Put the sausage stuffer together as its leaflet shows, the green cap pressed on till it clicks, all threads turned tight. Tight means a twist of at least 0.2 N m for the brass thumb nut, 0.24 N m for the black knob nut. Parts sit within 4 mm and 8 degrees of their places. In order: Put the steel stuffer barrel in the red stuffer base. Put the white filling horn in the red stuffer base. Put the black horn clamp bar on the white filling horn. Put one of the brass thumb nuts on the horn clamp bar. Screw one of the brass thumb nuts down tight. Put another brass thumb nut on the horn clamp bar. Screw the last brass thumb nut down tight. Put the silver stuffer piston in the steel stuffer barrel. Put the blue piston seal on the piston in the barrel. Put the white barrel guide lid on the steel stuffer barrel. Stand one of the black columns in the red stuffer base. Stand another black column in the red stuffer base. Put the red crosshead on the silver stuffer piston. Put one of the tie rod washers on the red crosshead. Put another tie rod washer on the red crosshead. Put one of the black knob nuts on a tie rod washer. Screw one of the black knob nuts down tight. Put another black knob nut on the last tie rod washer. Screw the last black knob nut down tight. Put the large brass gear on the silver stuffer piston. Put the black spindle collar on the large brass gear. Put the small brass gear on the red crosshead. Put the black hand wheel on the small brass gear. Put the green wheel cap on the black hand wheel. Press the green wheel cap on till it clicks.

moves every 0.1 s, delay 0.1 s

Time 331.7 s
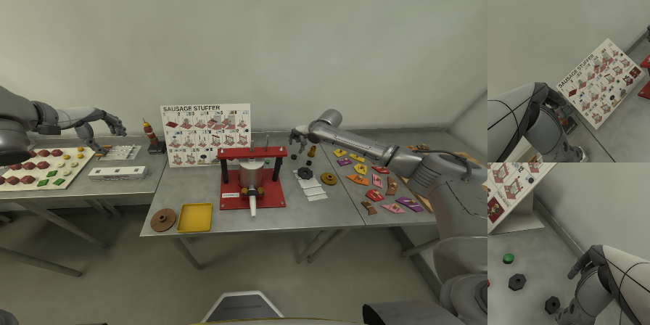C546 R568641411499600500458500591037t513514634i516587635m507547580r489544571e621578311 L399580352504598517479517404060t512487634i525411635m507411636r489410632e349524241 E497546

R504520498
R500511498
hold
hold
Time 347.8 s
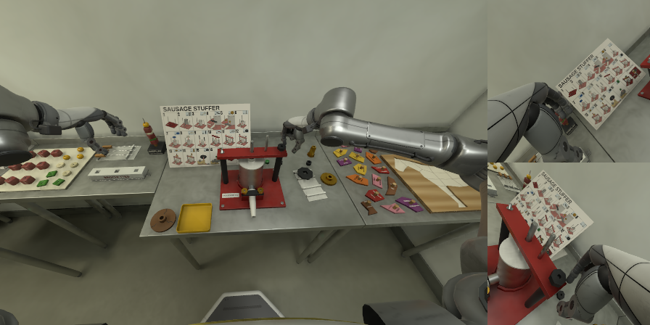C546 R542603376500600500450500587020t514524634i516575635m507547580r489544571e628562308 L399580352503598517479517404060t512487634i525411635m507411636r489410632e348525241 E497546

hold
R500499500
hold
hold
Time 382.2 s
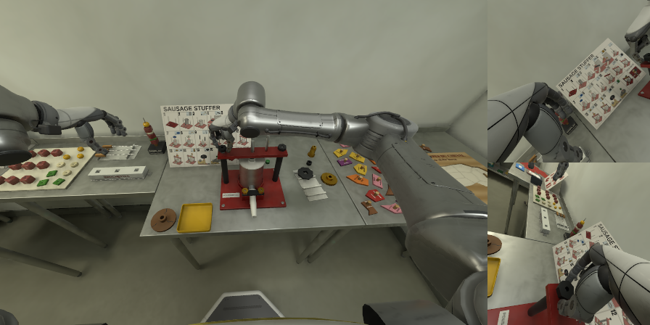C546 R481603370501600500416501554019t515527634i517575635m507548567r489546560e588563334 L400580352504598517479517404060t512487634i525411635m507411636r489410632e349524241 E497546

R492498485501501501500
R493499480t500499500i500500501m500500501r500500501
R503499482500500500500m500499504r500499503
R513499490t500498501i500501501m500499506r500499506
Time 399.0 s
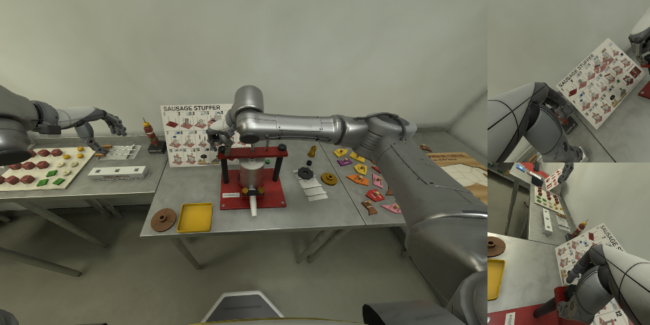C546 R481603365500600500416500554023t514524634i516578635m506547580r489543571e589563333 L400580352504598517479517404060t512487634i525411635m507411636r489410632e349524241 E497546

R511499493500499500500
R507499496
R505500499500500500500i500493499
R505500501i500491499
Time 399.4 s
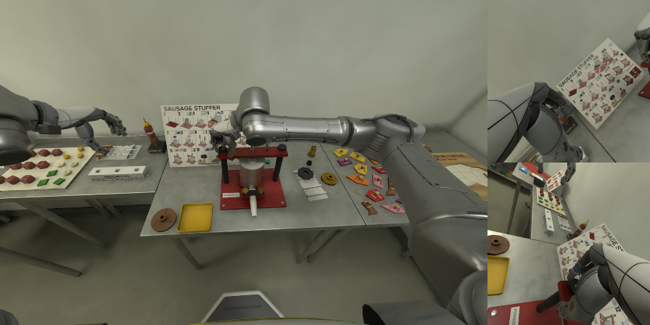C546 R483603363500600500415500553025t514524634i516584636m506547580r489543571e592564332 L400580352504598517479517404060t512487634i525411635m507411636r489410632e350524241 E497546

R505500503i500490499
R506500504i500489499
R508500505i499488499
R509500507i499487498
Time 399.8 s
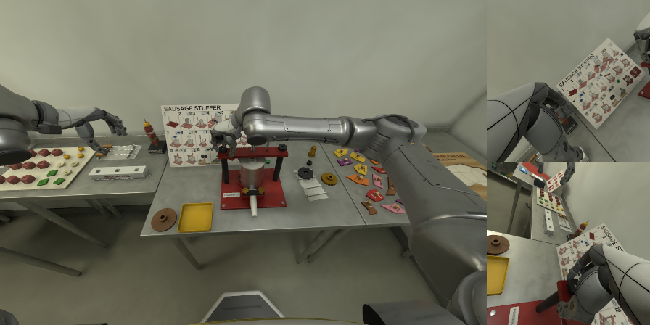C546 R483603364499600500415499553025t514524634i518583636m506547580r489543571e593564333 L400580352504598517479517404060t512487634i525411635m507411636r489410632e350525242 E497546

R509500508i499486498
R509500507i498485497
Ri498484497
Ri497483497
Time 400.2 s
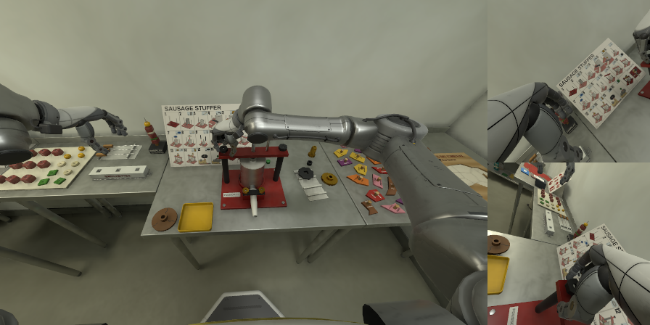C546 R484603365499600500414499552025t514524634i519582636m506547580r489543571e593563333 L400580352504598517479517404060t512487634i525411635m507411636r489410632e350525242 E497546

Ri497482497
Ri498482497
R510500506i498481496
R511500507i498480496
R512500509
R513500510i498479495
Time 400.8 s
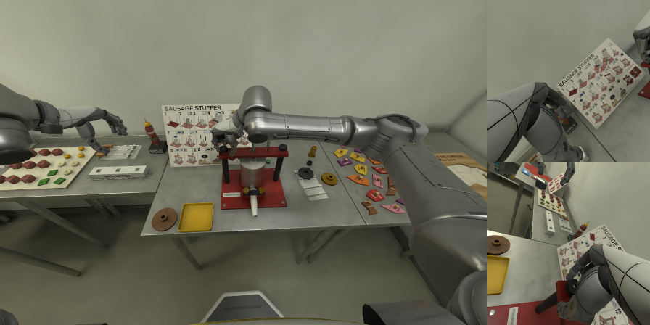C546 R484603366499600500414499551024t514524634i518581636m506547580r489543571e594563333 L400580352504598517479518404060t512487634i525411635m507411636r489410632e351525242 E497546

R514500511i498478495
hold
Ri498477494
Ri498476494
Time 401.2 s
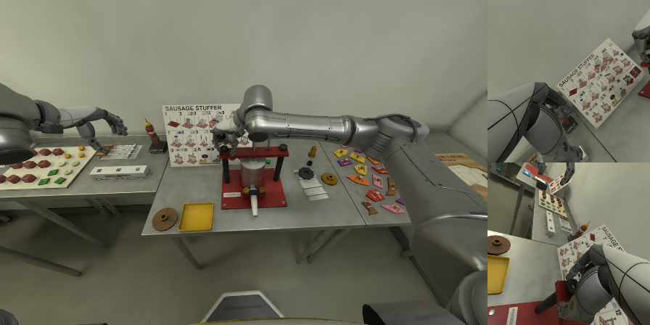C546 R484603366499600500414499551024t514524634i518581636m506547580r489543571e594563333 L401580352504598517479518404060t512487634i525411635m507411636r489410632e351525243 E497546

Ri498475493
Ri498474493
R515500511
R516500512i499473493
R517500513
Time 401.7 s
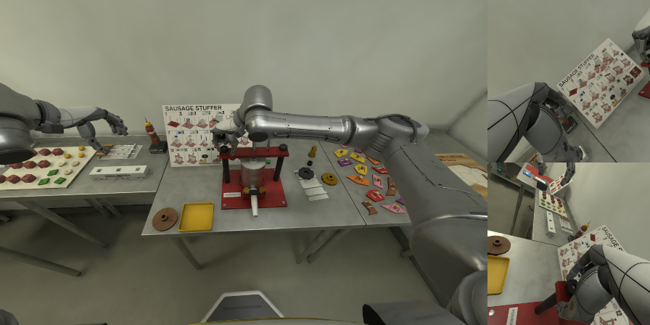C546 R484603367499600499414499550024t514524634i517581636m506547580r489543571e595563333 L401580352504598517480518404060t512487634i525411635m507411636r489410632e351525243 E497546

R518500513i499472492
Ri500470492
Ri502466491
Ri504466491
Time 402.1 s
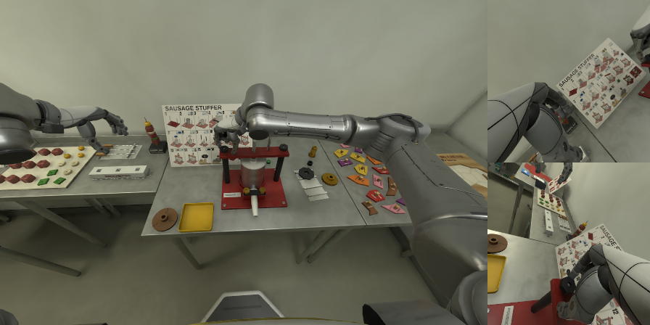C546 R487603370499600500415499552025t514524634i514584636m506547580r489543571e596563331 L401580352504598517479517404060t512487634i525411635m507411636r489410632e351525242 E497546

Ri504470491m500500501
hold
R497498497i496509504
R500500505t500497500i496526508
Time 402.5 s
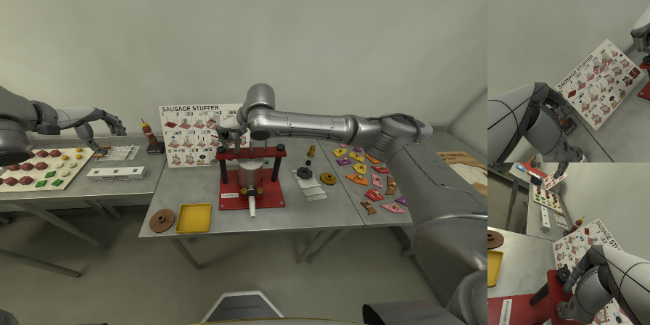C546 R486603369500600501416500554009t514524634i520551627m506547580r489543571e593563332 L399580351504598517479518404060t512487634i525411635m507411636r489410632e349524241 E497546

R503501510i497527507
R504501511t499497500i496533507
R501502509i497536506
R499501504i499525501
